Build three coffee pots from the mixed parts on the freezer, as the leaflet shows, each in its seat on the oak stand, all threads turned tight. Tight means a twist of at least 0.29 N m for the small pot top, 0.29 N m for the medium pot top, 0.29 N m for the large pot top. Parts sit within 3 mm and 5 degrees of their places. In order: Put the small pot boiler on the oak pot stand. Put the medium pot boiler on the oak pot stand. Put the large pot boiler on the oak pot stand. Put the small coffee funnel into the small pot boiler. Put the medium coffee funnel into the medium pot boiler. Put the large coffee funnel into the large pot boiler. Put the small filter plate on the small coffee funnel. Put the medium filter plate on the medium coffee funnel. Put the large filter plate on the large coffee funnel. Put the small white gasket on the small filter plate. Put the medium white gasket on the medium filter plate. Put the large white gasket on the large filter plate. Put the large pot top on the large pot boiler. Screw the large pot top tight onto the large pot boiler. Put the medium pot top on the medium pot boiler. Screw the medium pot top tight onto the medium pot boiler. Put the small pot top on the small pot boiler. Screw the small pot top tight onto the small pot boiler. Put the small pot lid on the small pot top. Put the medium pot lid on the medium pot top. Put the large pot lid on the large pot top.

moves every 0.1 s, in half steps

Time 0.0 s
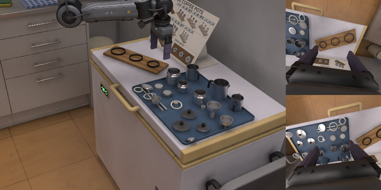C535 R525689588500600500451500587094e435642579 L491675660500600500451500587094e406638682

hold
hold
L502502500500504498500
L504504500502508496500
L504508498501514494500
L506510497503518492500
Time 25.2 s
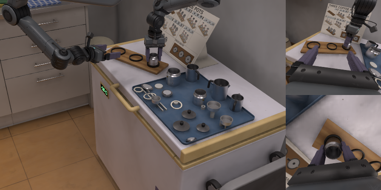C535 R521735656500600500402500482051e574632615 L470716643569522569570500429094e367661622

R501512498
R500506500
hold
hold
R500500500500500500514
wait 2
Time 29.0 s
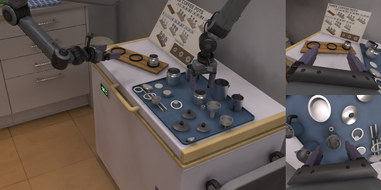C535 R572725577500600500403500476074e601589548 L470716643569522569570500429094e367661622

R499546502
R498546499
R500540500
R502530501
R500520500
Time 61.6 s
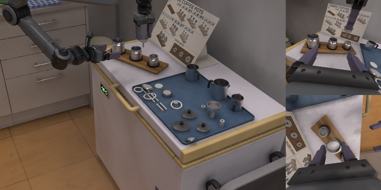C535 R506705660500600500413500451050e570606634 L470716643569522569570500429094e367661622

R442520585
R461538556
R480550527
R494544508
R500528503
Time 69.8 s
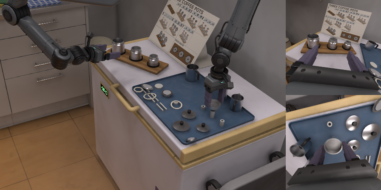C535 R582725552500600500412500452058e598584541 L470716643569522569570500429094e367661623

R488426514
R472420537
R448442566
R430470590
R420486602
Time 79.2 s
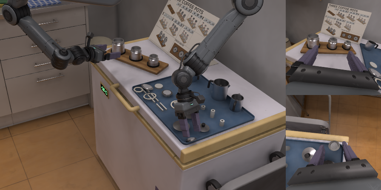C535 R556736513523588459429486431057e596617555 L470716643569522569570500429094e367661623

R505522488
R505520491500498500500
R504516493
R502510494
hold
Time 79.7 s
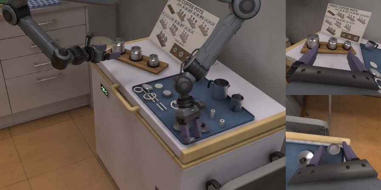C535 R557741510523588459429486431057e595621556 L470716643569522569570500429094e367661623

hold
R500500500500500500477
hold
hold
hold
hold
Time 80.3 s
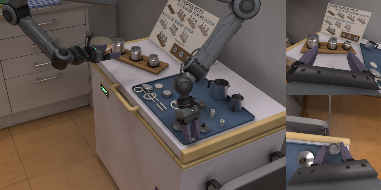C535 R557741510523588459429486431042e595621556 L470716643569522569570500429094e367661623

hold
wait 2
R500474503
R497448513
R491438545504502501500
R482442581507502504500
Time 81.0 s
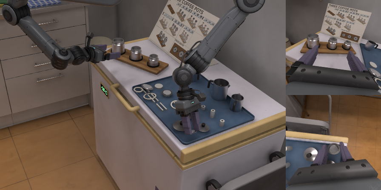C535 R556732515523589460429487431041e597612553 L470716643569522568570500429094e367661623

R473460610509500505500
R470478626511500506500
R468484632511500506500
R468484632512500505500
R468486632512502505500
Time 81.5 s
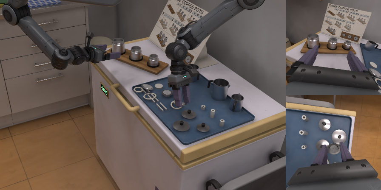C535 R549724544518593468429489430041e599612560 L470716643569522569570500429094e367661623

R469486631511502506500e492538569
R471486632511500506500e490534578
R470484633512500505500
R468484629511502506500
R468484629511502506500e482514581
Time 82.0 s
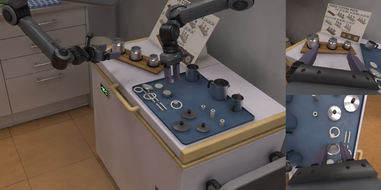C535 R539719585511597479429493430041e596620579 L470716643569522569570500429094e367661623

R469484631512500505500e482492602
R469484631512500505500e482474610
R469484631511502506500e479476591
R469482628511502506500e476474582
R469482628512500507500e474472575
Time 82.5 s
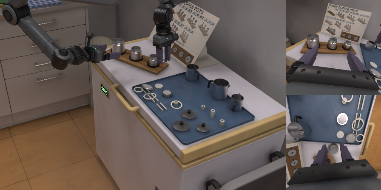C535 R531715621506599490428497431041e590615606 L470716643569522569570500429094e367661623

R469484631512500507500
R470492623511502506500
R473502610511500506500
R482526578507500504500
R491544542504500501500
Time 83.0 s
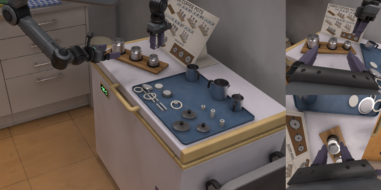C535 R524713651500600498428499430041e581615620 L470716643569522569570500429094e367661623

R496542515
R499530502
R501514498
R501504498
hold
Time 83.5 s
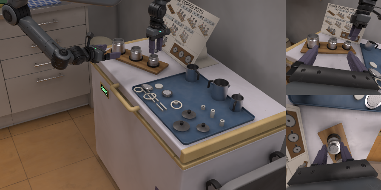C535 R523722654500600499428500430041e579618620 L470716643569522569570500429094e367661623

hold
hold
R500512500502500501500
R497526500
R498526499503502500500
R500520500e495504503
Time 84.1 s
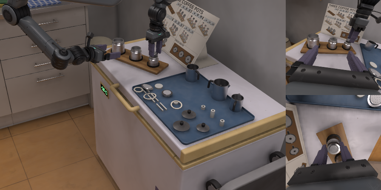C535 R523726654500600501428500431041e578621620 L470716643569522569570500429094e367661623

R502516501500500500500
R500512503
hold
hold
hold
R498500499500500500515
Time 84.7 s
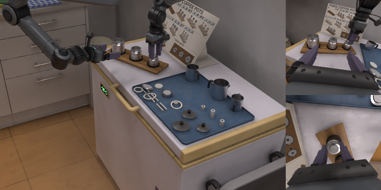C535 R523728654500600501428500431041e577621620 L470716643569522569570500429094e367661623

hold
R500500500
hold
hold
hold
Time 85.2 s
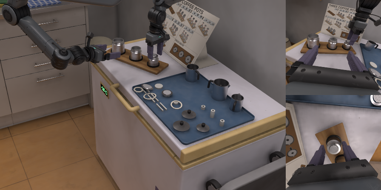C535 R523728654500600501428500431056e577621620 L470716643569522569570500429094e367661623

R500496500
R501478496
R503458487500500500509
R510454456500496500500
R517462423500494500500
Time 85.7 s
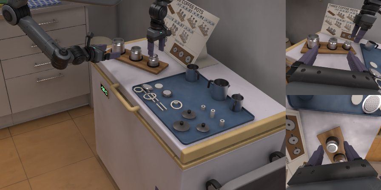C535 R524720647500600501429501429065e581618617 L470716643569522568570500429094e367661623

R522484396498494499500
R525504383498494499500e543496429
R524512380499492502500e541492422
R524512380499492502500
R526512381499492502500
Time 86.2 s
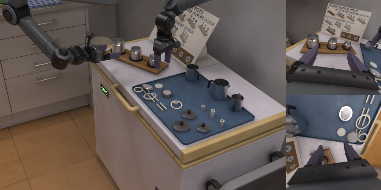C535 R531721615500600500434500425065e593615597 L470716643569522568570500429094e367661623

R523514384499492502500
R523524394500494500500
R519534412500496500500
R512544442500496500500e504502467
R506548474
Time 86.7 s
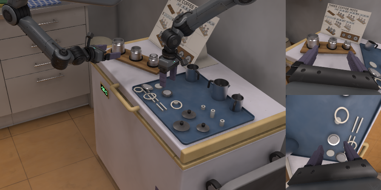C535 R536730592500600500438500421065e598614577 L470716643569523568570500429094e367661623

R502538494
R500524497
R498512499
hold
hold
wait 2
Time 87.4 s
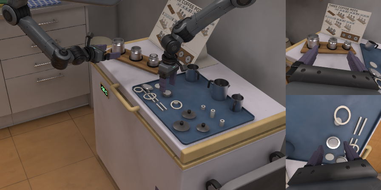C535 R536735591500600500438500422065e597617578 L470716643569522569570500429094e367661623

R503514500
R503528500
R500528500
R500522500
R500518500
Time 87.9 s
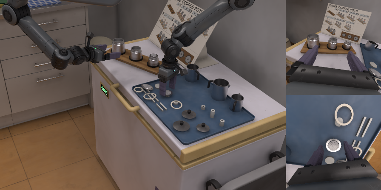C535 R536740591500600500438500422065e596620579 L470716643569522569570500429094e367661623

R500514500
hold
hold
R501500498500500500477
hold
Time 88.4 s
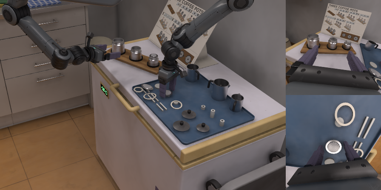C535 R536742591500600500438500421065e595621580 L470716643569522569570500429094e367661623

R500500500
hold
hold
hold
hold
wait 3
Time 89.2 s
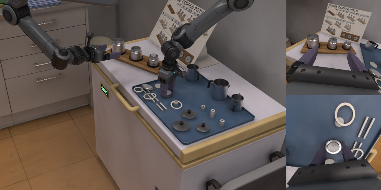C535 R536742591500600500438500421050e595621580 L470716643569522569570500429094e367661623

R499474504
R494446513
R480434543
R464436577e491498560
R453448604500500500500e475510596
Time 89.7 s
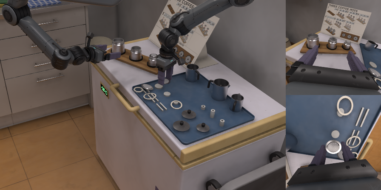C535 R533731598499600500438500422050e596617584 L471716643569522568570500429094e367661623

R447460617e459518614
R443466619e448518618
R443466619e443508612
R444466620
R446466619501500498500
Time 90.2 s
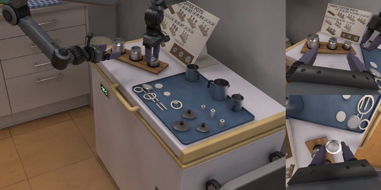C535 R517719633499600500438500422050e583620614 L470716643569522569570500429094e367661623

R444466617
R442468616e433472587
R447474614e427462585
R452482608e428474568
R463512576e441500539
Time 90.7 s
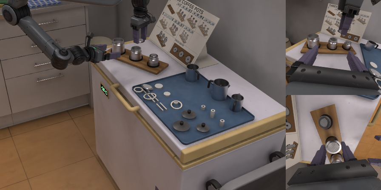C535 R502711665500600500438500422050e563614637 L470716643569522569570500429094e367661623

R478540542
R493544515
R500530503
R503514500
hold
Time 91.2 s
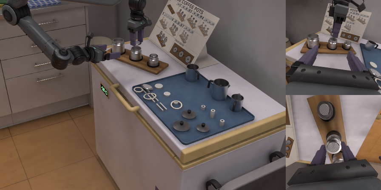C535 R499719671500600501438501422050e557618638 L470716643569522569570500429094e367661623

hold
R500500500
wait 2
R498514499
R496526499
R496526499500502500500
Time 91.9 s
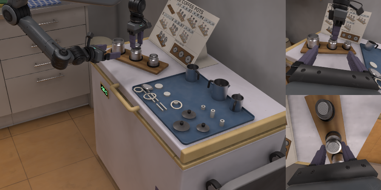C535 R498723671500600500438500422050e556620638 L470716643569522569570500429094e367661623

R498520499
R503516500
R502512501
hold
hold
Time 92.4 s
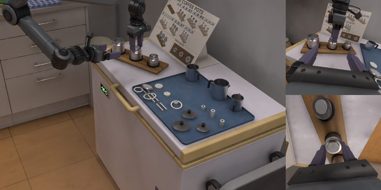C535 R498726671500600500437500422050e555622638 L470716643569522569570500429094e367661623

R500502500500500500514
hold
hold
hold
R500496500
R500474497500498500500
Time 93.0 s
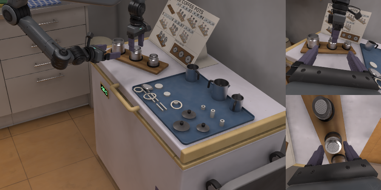C535 R498726670500600500438500422064e555622638 L470716643569522569570500429094e367661623

R502454491500494500509
R509454471500478500500
R515464445500460503500e544470487
R522486417502442504500
R526506397505428504500
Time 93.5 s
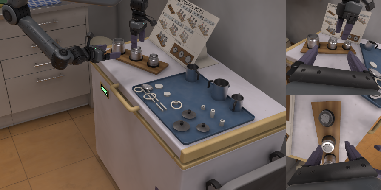C535 R502716659498600501463501407073e565615635 L470716643569522568570500429094e367661623

R526516384506418505500
R529516381507414504500e558494449
R530516379507414504500e553492448
R530516382509416502500
R528516385509420502500e557512420
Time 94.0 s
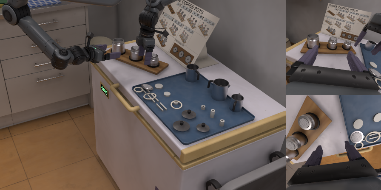C535 R510721626493600505542508410073e581614620 L470716643569522568570500429094e367661623

R524516393509422502500e557514407
R521522409510434501500e547516406
R518530429510446501500e534520409
R507542457504464501500e517530426
R500550482503482500500e500538450
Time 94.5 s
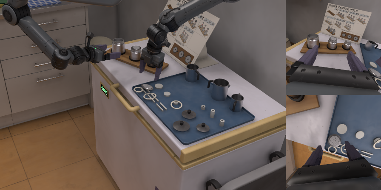C535 R515728603489599507583513446073e592620596 L471716643569523568570500429094e367661623

R495542496e494530476
R497528500502498501500
R499514502
R500504500
hold
